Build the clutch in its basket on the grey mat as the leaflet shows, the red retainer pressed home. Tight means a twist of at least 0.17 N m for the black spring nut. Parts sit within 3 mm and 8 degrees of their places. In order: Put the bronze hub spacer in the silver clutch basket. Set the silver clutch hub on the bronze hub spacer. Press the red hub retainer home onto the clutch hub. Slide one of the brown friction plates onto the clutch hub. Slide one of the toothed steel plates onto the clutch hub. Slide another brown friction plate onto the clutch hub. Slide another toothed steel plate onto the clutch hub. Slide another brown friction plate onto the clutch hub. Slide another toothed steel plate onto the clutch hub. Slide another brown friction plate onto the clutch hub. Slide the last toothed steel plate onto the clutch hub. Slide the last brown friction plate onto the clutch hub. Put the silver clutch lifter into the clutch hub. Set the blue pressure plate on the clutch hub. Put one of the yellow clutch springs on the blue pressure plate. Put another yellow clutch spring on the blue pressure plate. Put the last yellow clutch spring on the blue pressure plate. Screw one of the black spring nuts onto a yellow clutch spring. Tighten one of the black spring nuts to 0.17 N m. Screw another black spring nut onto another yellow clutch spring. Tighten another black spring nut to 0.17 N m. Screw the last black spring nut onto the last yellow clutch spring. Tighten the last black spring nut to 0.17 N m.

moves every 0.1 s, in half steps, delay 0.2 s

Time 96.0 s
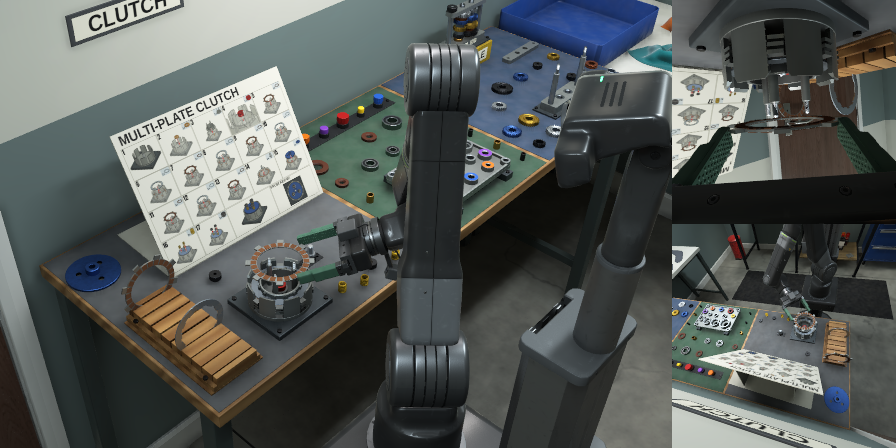C538 R487740533406535495505500400097e539631504

hold
R499500498
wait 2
R498498500
hold
R499506498500500502500
R499520498499500504500
R500532500
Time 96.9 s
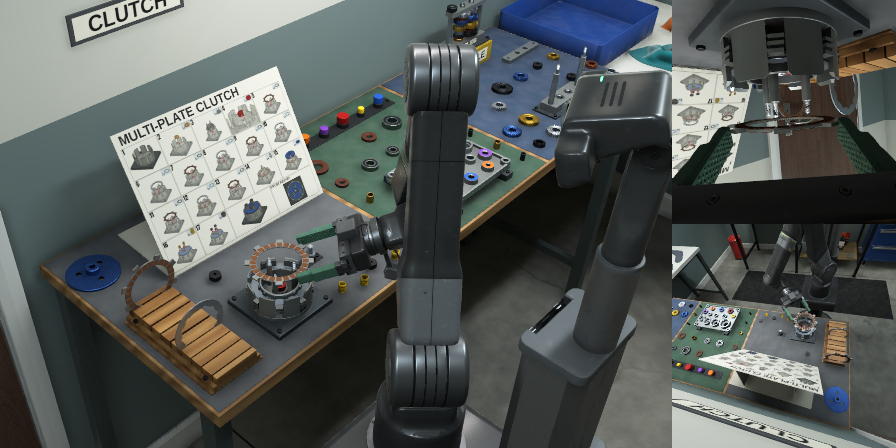C538 R487741533406534495505500400097e539632505

R500536500501500502500
R500532498
R499526498500500500500
R499518498500500500513
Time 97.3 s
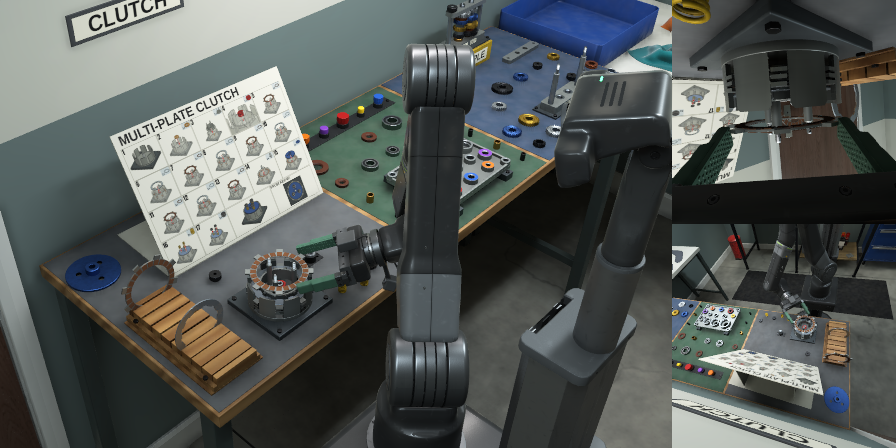C538 R487748534405532495505500400097e539637515

hold
R499502498
hold
hold
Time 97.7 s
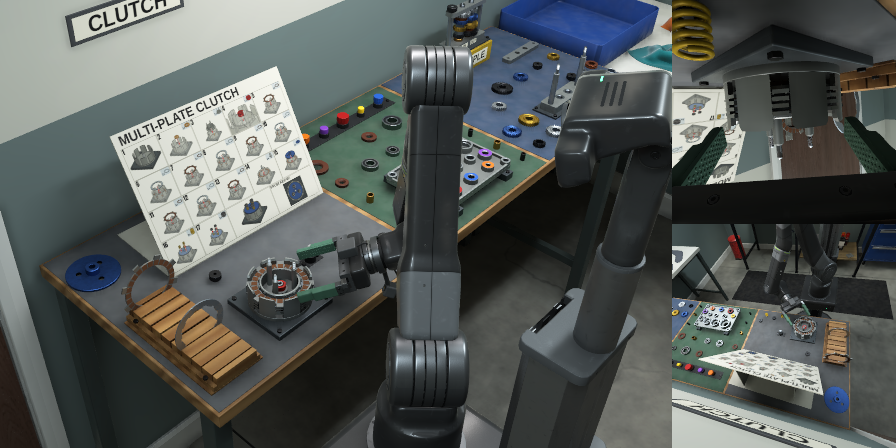C538 R487751534405532495505500400110e539639519

hold
R499474498502496499500
R493448494509492498500
R482442481526480496500
R472450472541466494500
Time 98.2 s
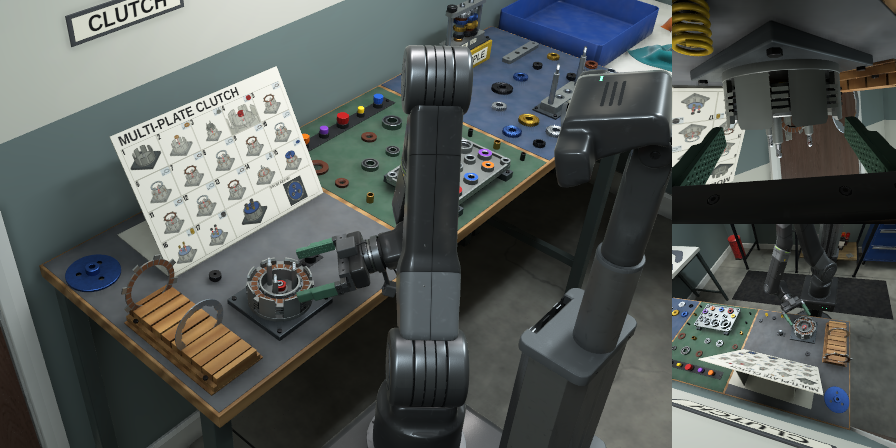C538 R487747534406533494507502400110e538635511

R466464471549460494500
R466476471551458494500
R466484471551458492500
R466490471551458492500
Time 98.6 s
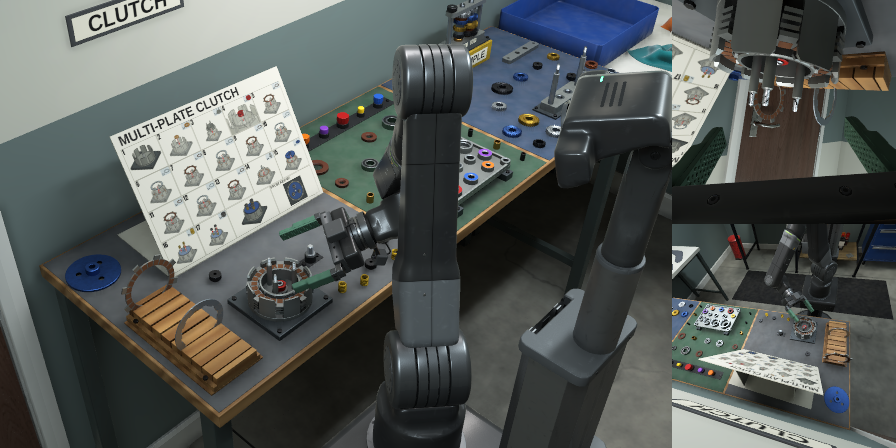C538 R481737528411541482532531411110e533628496

R466492471551458492500
R466494471551458492500
R464496470551458492500
R464498472551458492500
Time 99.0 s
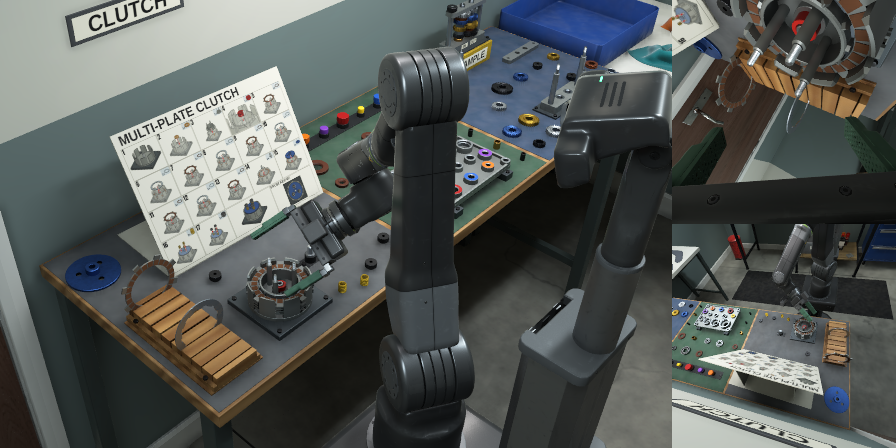C538 R473735522421555473560558445110e530625483

R465502475551458492500
R465502475551458492500
R465504475549460494500
R465506475549460494500
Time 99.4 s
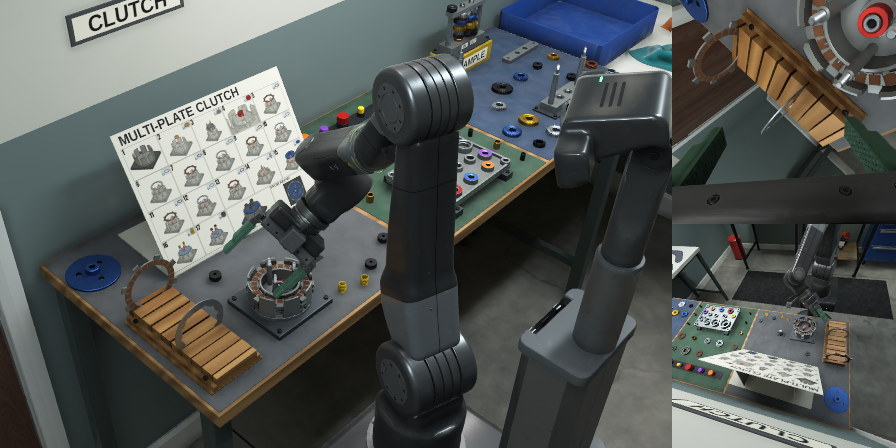C538 R465736516434571475574567493110e530623473

R465508477551458492500
R465512477551458492500
R460520471547462493500
R456528468543466494500
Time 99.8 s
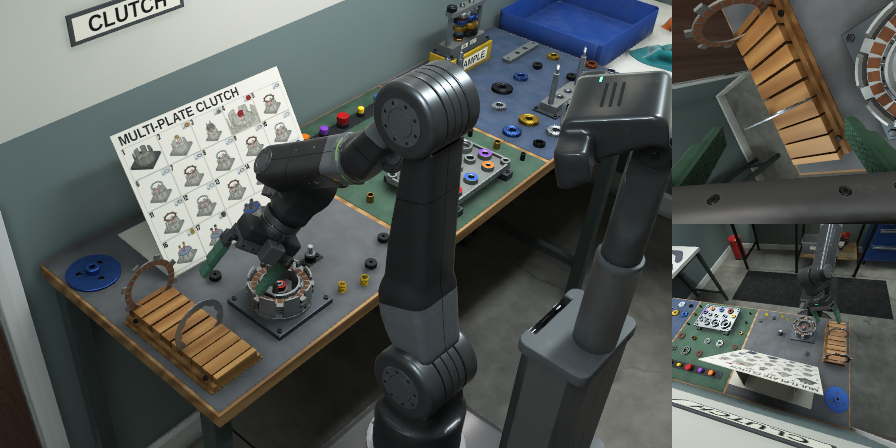C538 R457737511445582485572556542110e530622467

R465536475528480497500
R480538481511492499500
R492522492
R499506498
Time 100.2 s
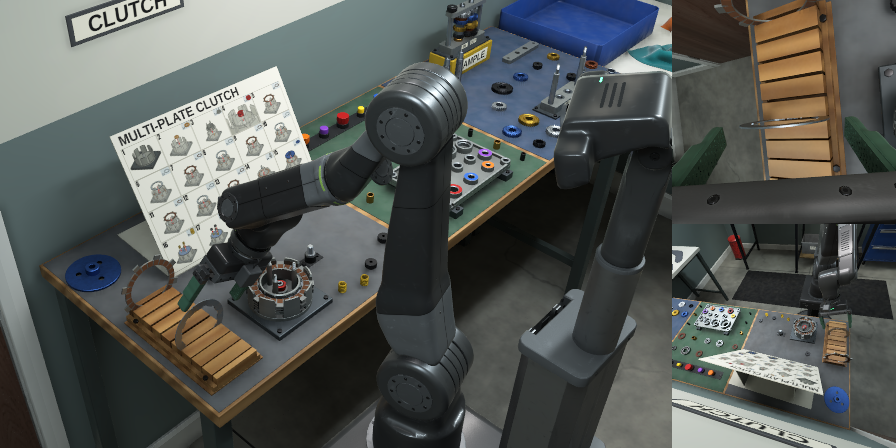C538 R449744505450587497562538568110e524623467

hold
hold
hold
R502500500
hold
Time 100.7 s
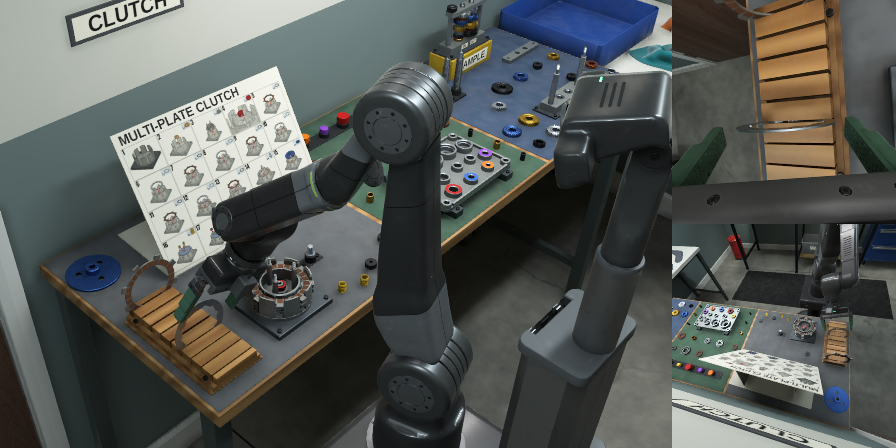C538 R448746504450587496562538569110e523623468

R502500500
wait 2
R495518495
R490538489498500500500
R489542487
R491534487
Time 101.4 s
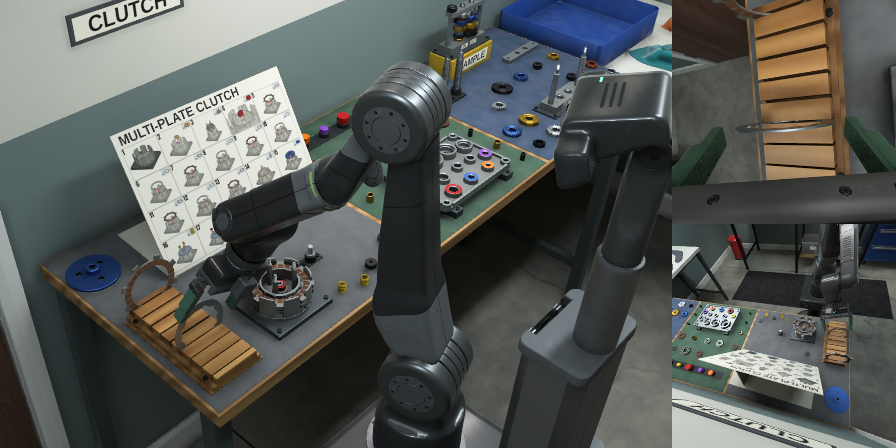C538 R447749503450587496562538569110e519624470

R496520493
R500506498
hold
R502498500500500500470
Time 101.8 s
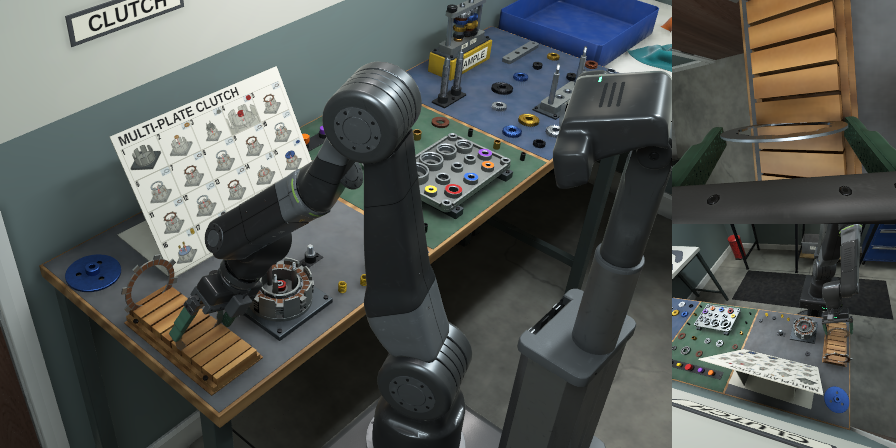C538 R445755501451587496562539568110e514625472

hold
R500500500
hold
hold
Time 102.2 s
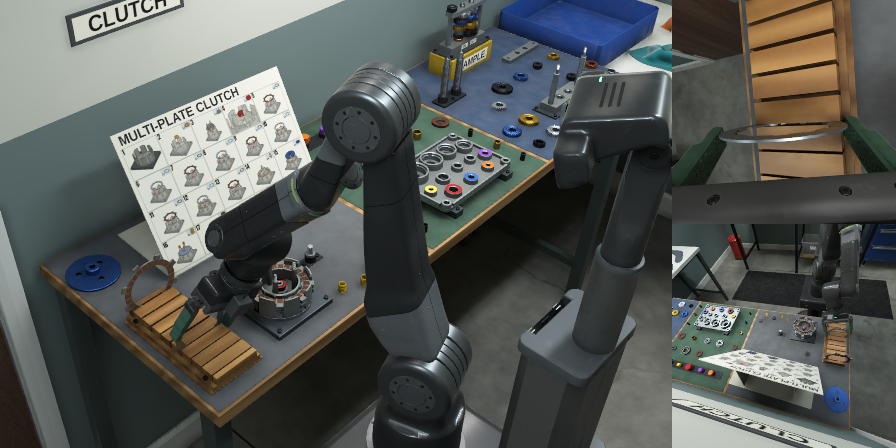C538 R446755501451587496562539568107e514625472

hold
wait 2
R500474498
R500448498
R506432501492504500500
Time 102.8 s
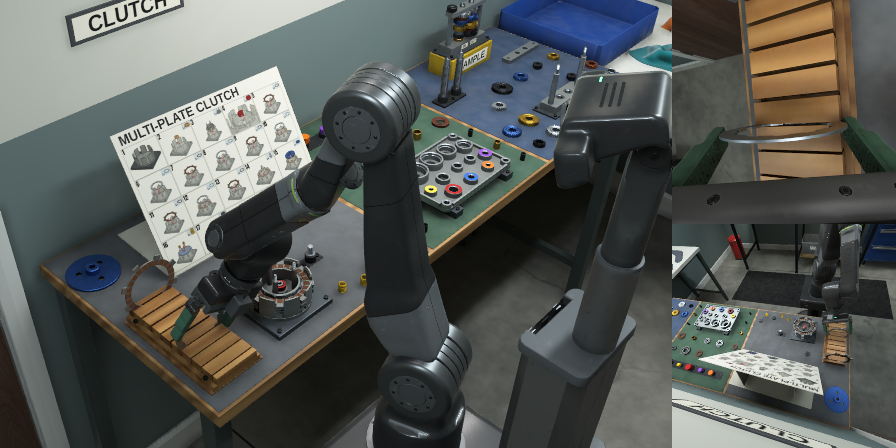C538 R445753502451587496562538568107e516625471

R512430509483510496500
R522440520465520491500
R531456526450530487500
R535470532442532485500
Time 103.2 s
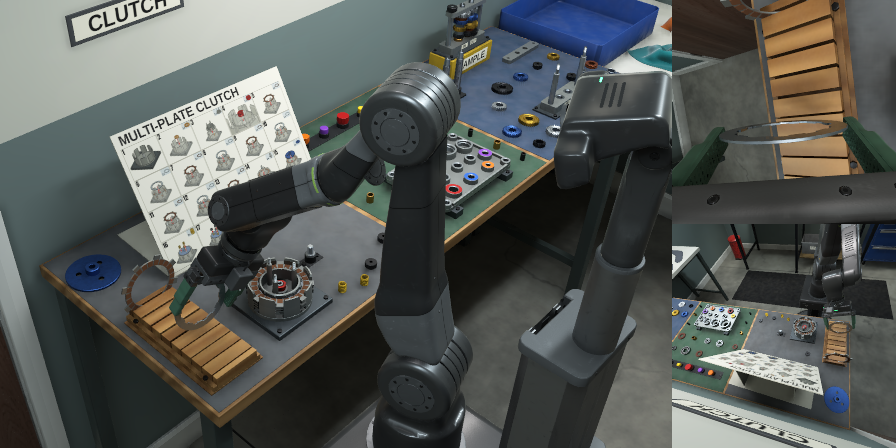C538 R448739503453587487569545557107e527623467

R537478534440532485500
R537484534440534485500
R539490534440534485500
R538494536442532485500
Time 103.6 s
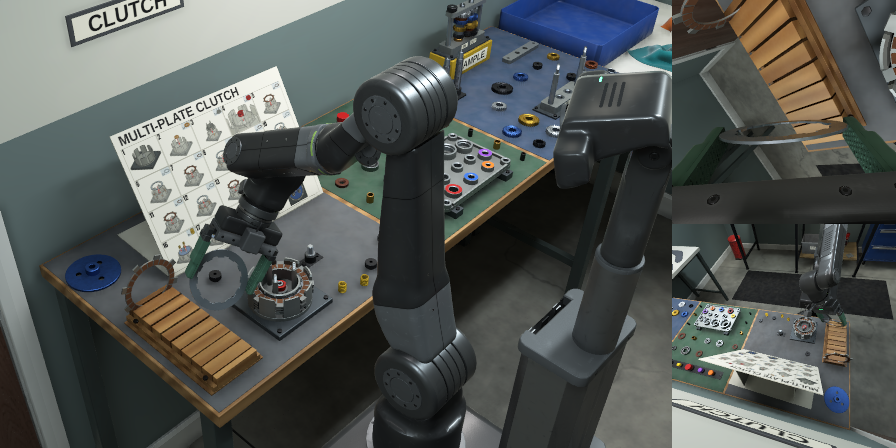C538 R456733511456580460584553513107e523624476

R538494536442532485500
R541498535442534485500
R540500537442534485500
R538502536442532485500
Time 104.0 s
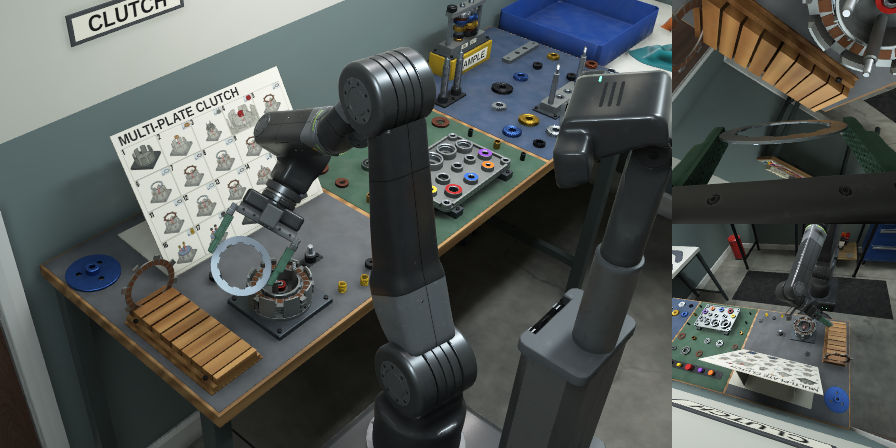C538 R465732519451562440587539469107e519629493

R538508536442532485500
R542516539448528487500
R542524539459522490500
R529532526477514494500
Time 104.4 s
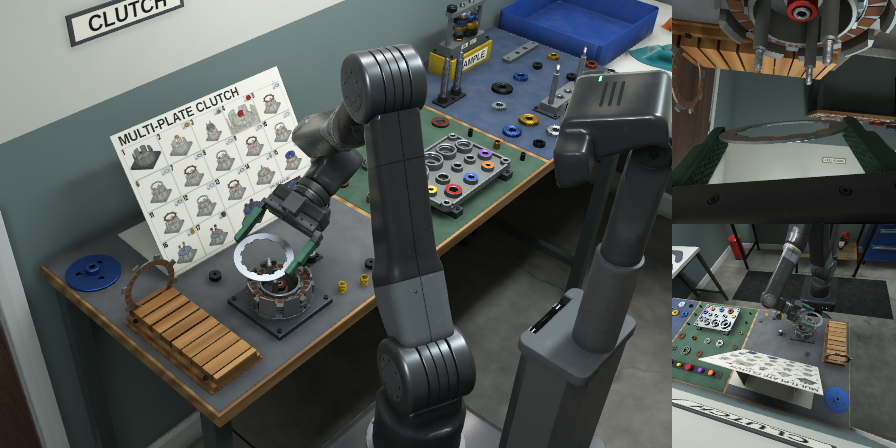C538 R474734528440540430578509438107e520637512

R513534507492506498500
R502520499
R500506498
hold
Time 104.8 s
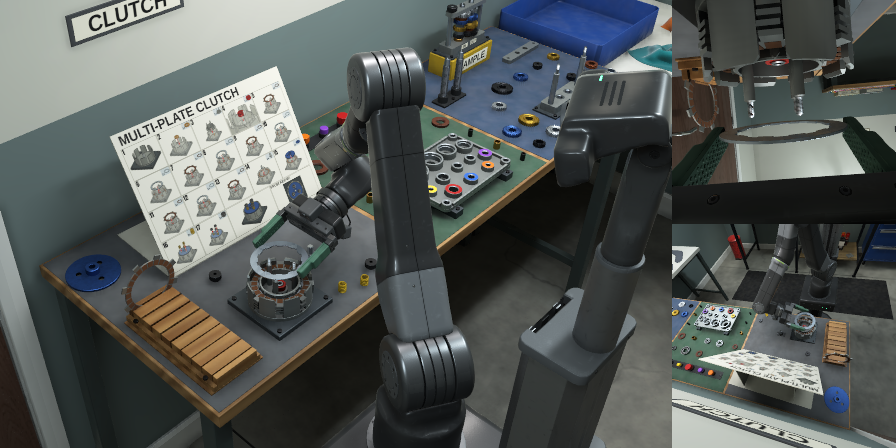C538 R477741532437533430574500433107e521642521

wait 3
R501498496
R500498494
hold
hold
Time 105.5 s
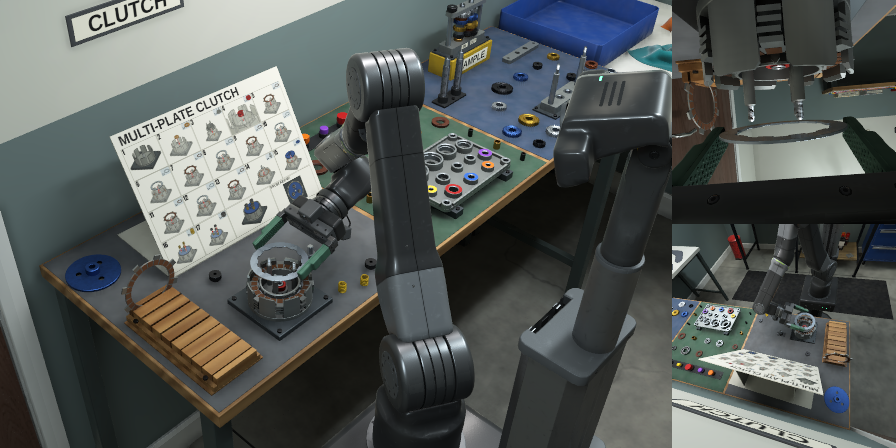C538 R477741532437534430574500433107e521642521

hold
R500512498
R500524498498500501500
R500532498
R500532498
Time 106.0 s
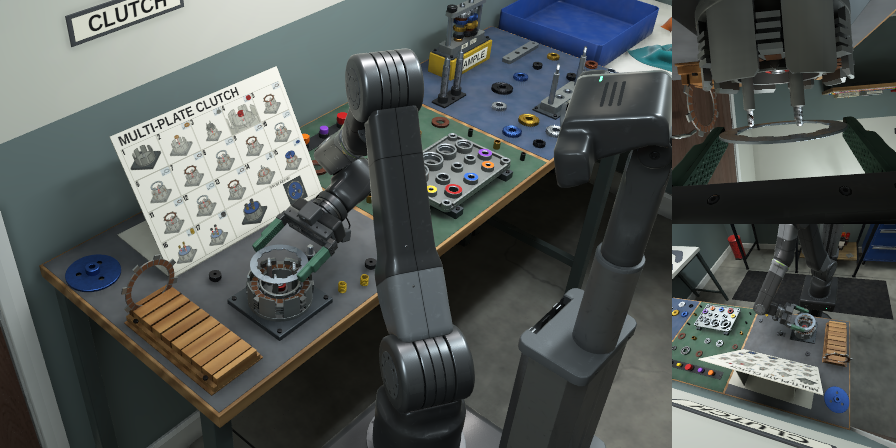C538 R477743532437533430574500433107e520644523

R500528498
R501522496500500500510
R500512498
hold
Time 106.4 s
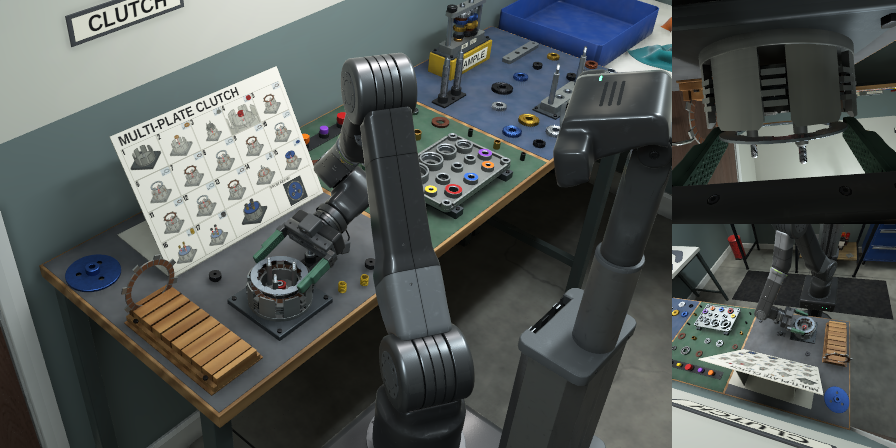C538 R477750532436532430574500433107e519648528

hold
hold
hold
hold
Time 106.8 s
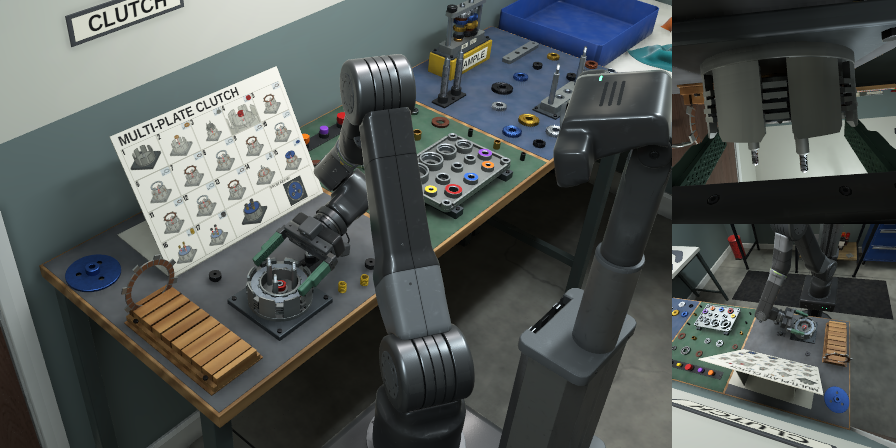C538 R477750532436532430574500433110e519648528

R499470496506498501500
R495440497512494503500
R481430495531482508500
R464438495550472513500
R452450494558468515500
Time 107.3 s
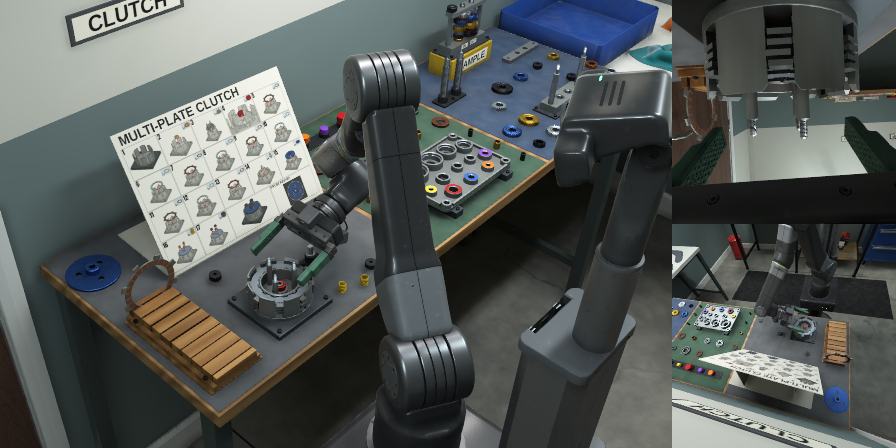C538 R476740532440539430578510438110e519641518

R447464497560466515500
R443474498562466516500
R440480499562466516500
R438484501562466516500
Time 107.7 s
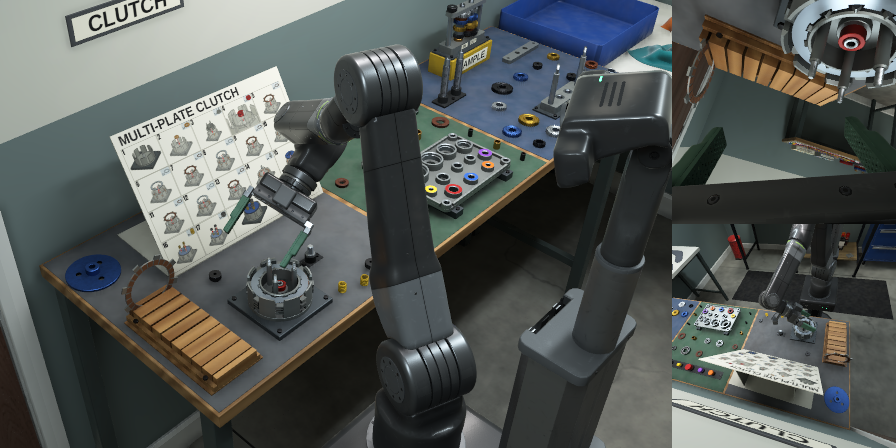C538 R464732531451563440587541472110e517632500

R436488500562466516500
R434492500562466516500
R434494502560466515500
R432494501560466515500
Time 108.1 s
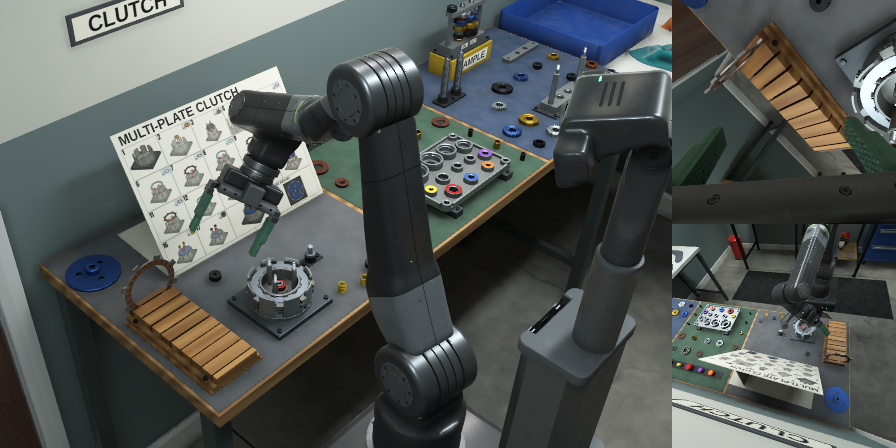C538 R449729532456582463583553519110e515628488

R430498501560468515500
R424504498554472516500
R423514493542478513500
R447526491523488506500
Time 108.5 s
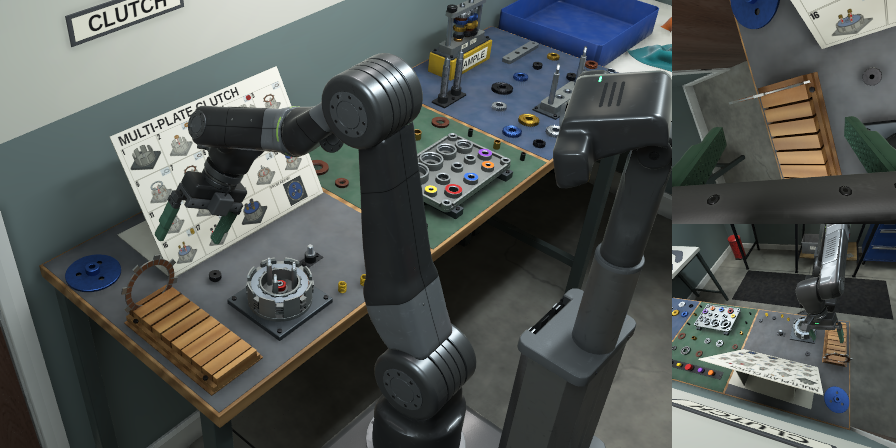C538 R433729532452587489567544560110e513627480

R474530489508496502500
R491518494
hold
R502500499
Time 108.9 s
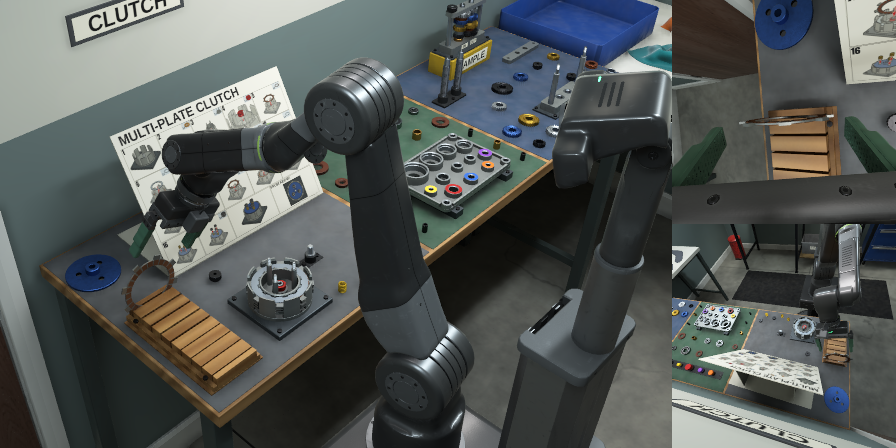C538 R425734530451587496562538569110e508628480

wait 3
R502498500
R504498501
hold
hold
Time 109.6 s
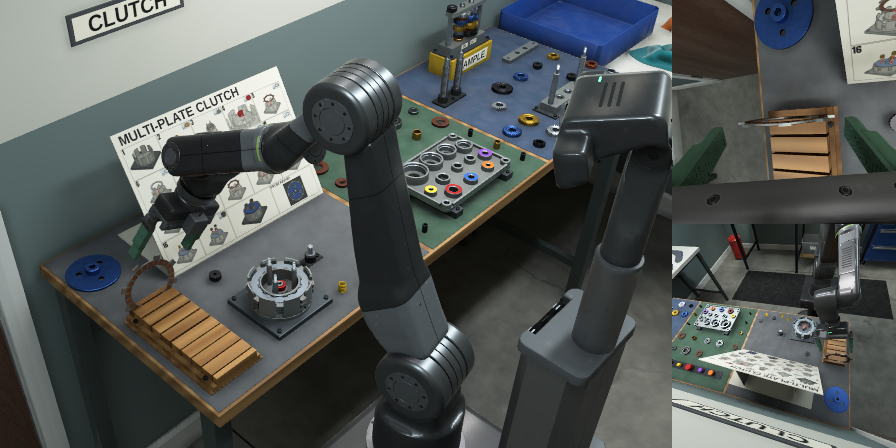C538 R425735530451587496562538568110e508628480

hold
R496518493
R491538487
R489542487
R493534488
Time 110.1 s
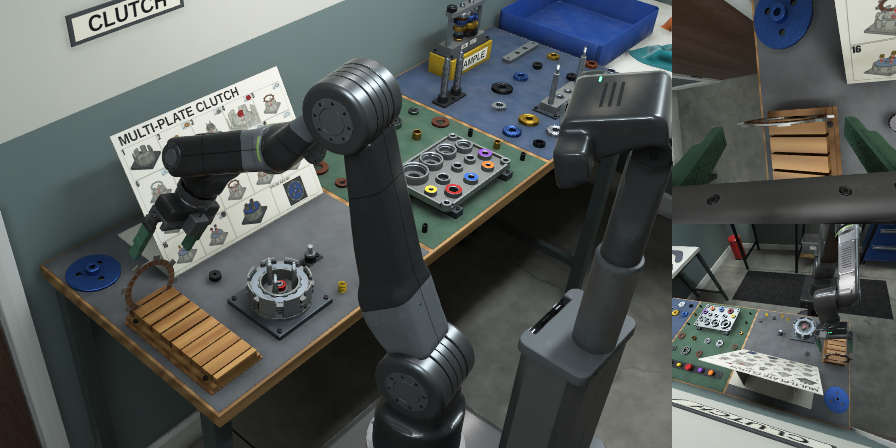C538 R424737529450587496562539568110e506629481

R496518493
hold
hold
R502498499500500500470
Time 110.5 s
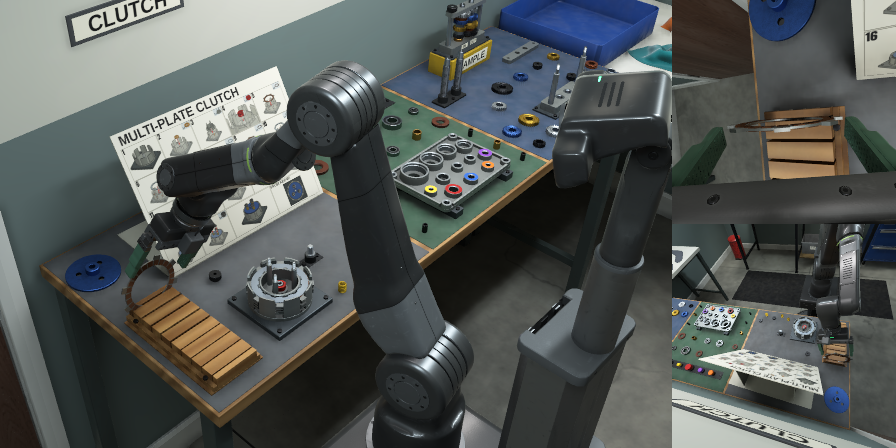C538 R422744528451587496562538568110e503631482

R502500499
hold
hold
hold
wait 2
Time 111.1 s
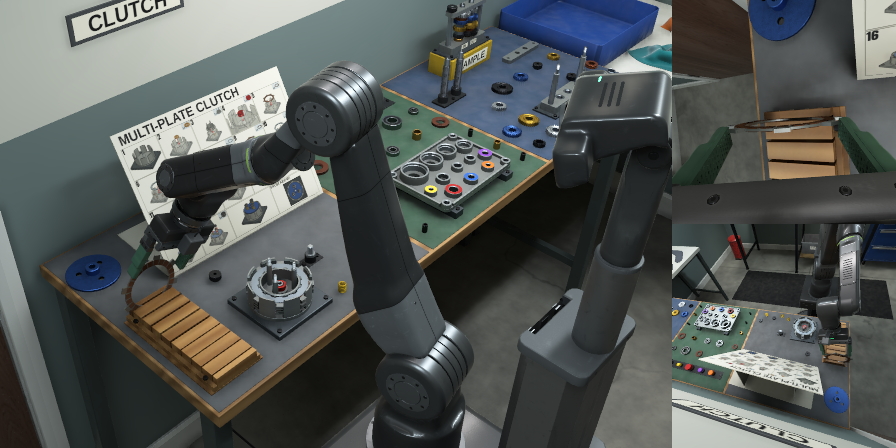C538 R422744528451587496562538568097e503631482

hold
R502474499
R502448499
R508434500496504501500
R518434502489510503500
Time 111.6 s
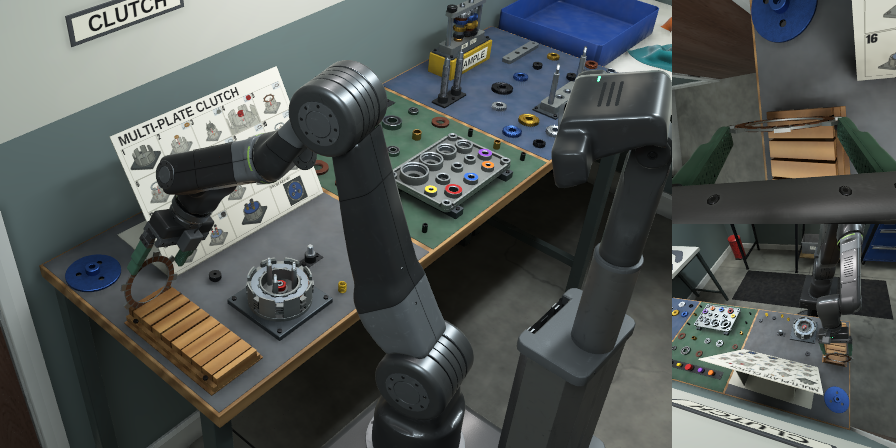C538 R423738528451587496562538568097e506629480

R537444507474522506500
R555458512459534506500
R562474516451540506500
R563486514447542507500
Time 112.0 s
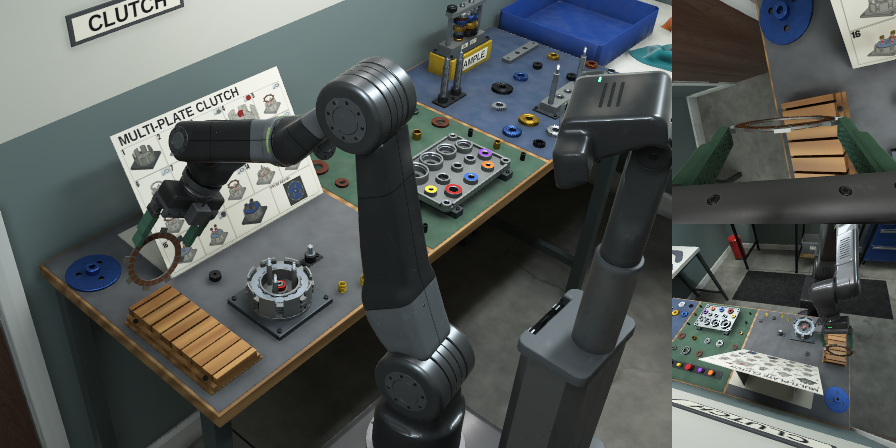C538 R430726529446584488570552549097e515626479

R562494509447544507500
R562496509449544508500
R564500508449542508500
R565502506447542507500
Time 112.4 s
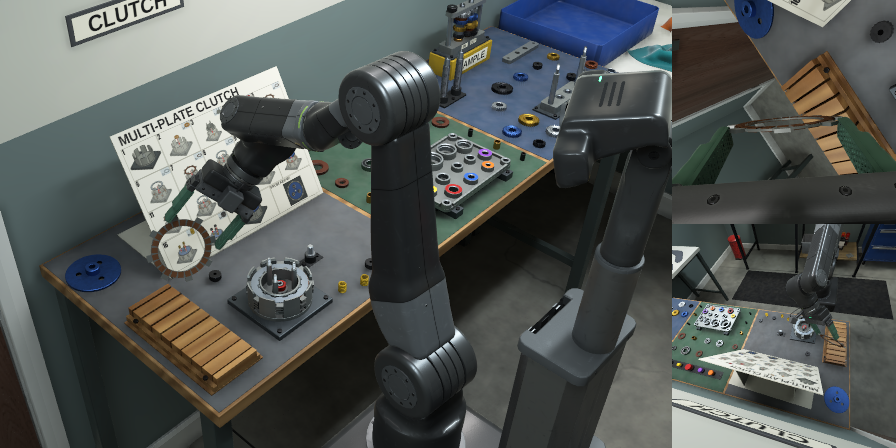C538 R444724532435572476575566499097e521625482

R563506505447542507500
R563508503449542506500
R564508502449542506500
R562510499449542508500
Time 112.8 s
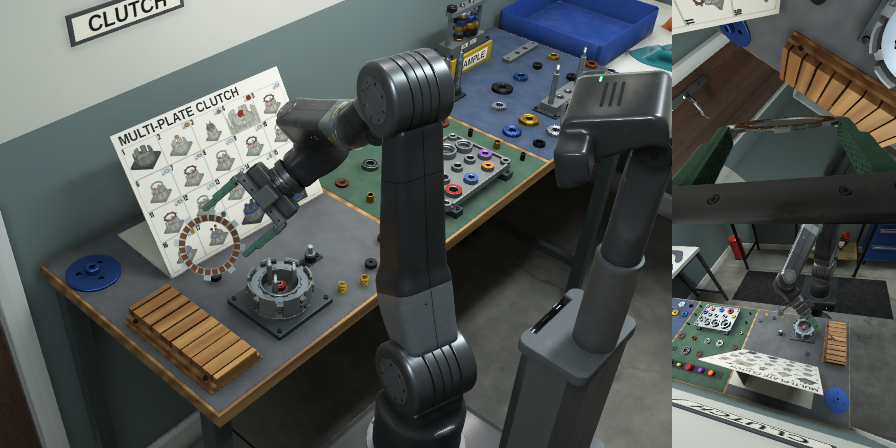C538 R458726534423558473562560449097e526626486

R562512499449544508500
R560514499447544507500
R561516497449542508500
R561520497451540506500
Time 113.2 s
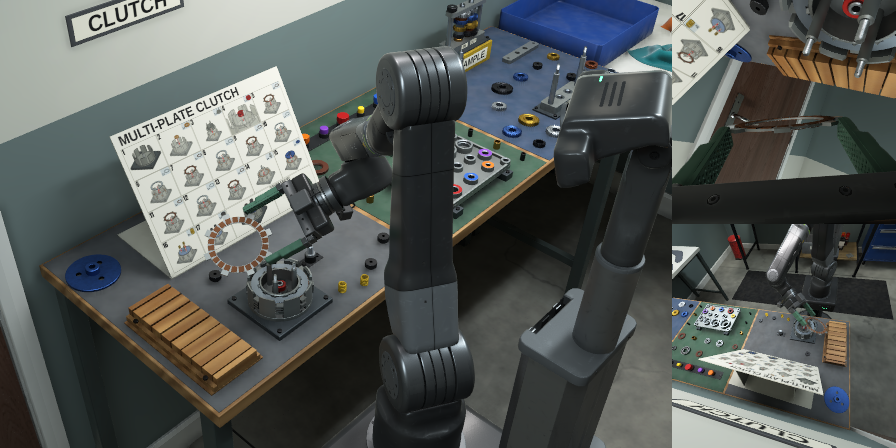C538 R472728534412543481535534413097e532626490

R561528497455536505500
R558538498464528505500
R539542500481516503500
R516540500494506500500
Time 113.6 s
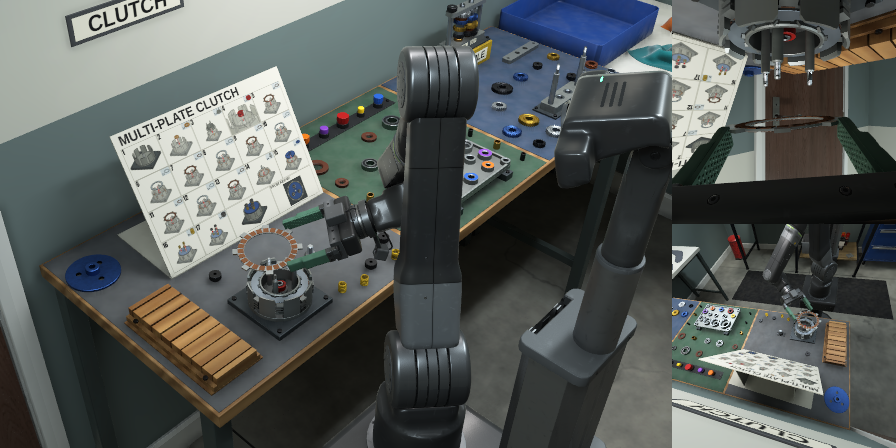C538 R485735533406534493508502400097e538629498

R502524499
hold
hold
hold
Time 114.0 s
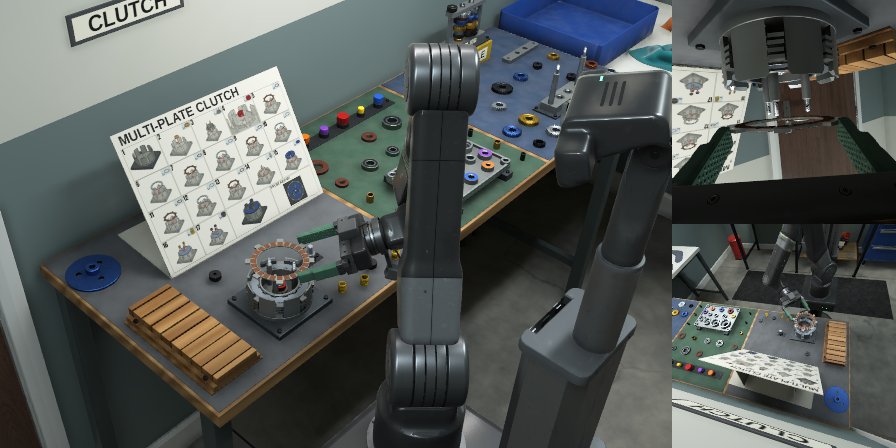C538 R487740534406533495505499400097e539631505

R500500498
hold
R499506498
R499520498
R498532500
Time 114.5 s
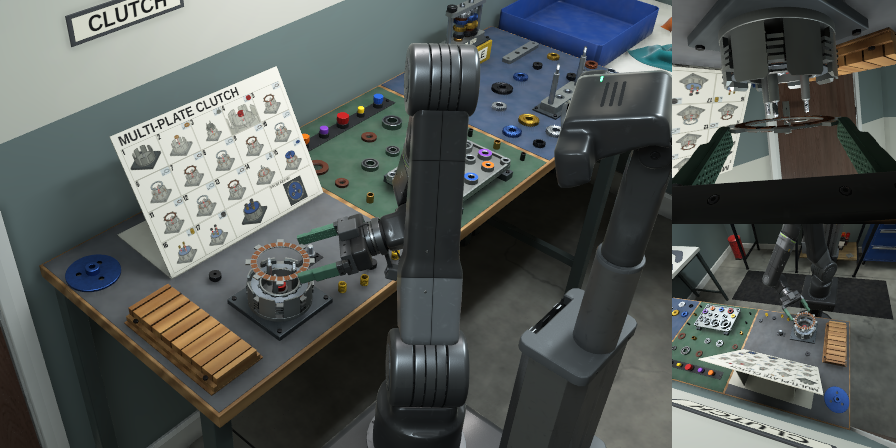C538 R487741533406534495506500400097e539632506

R500534500
R500532498
R499528498
R499518498502500500513
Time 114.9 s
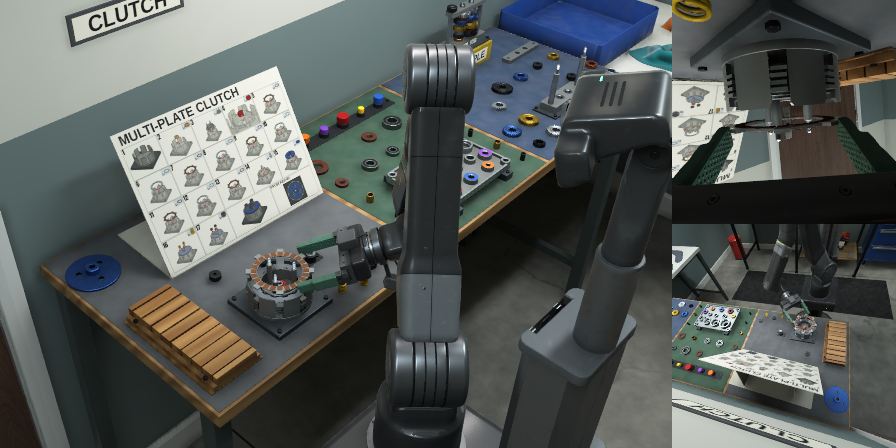C538 R487748534406533495506499400097e539636515

R500508498
R500502498
hold
hold
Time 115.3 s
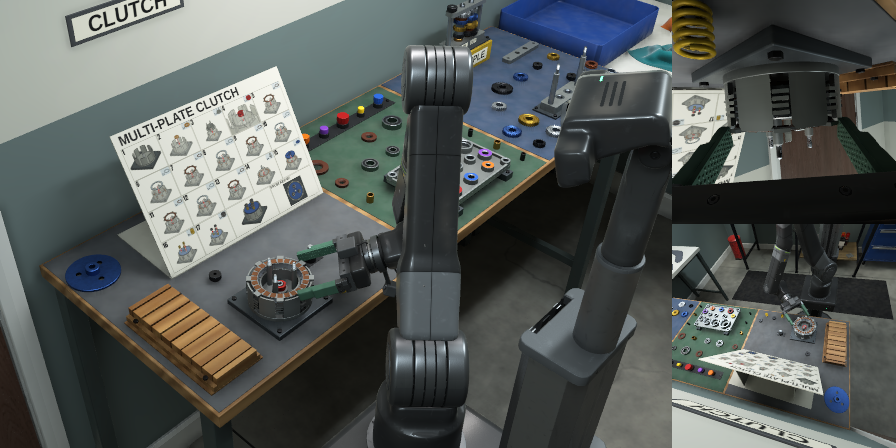C538 R487751534406533495506500400097e539639518

hold
hold
hold
hold
hold
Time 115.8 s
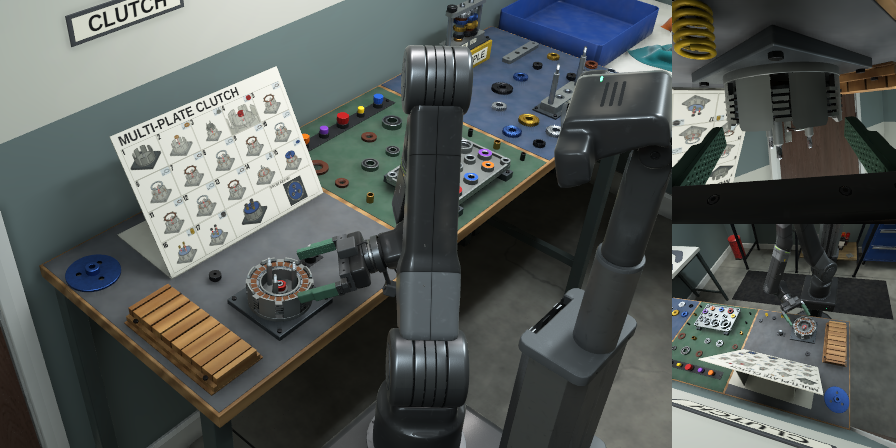C538 R487751534406533495506500400110e539638518

hold
hold
R497500497
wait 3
R500474500505494497500
R500450502514482495500
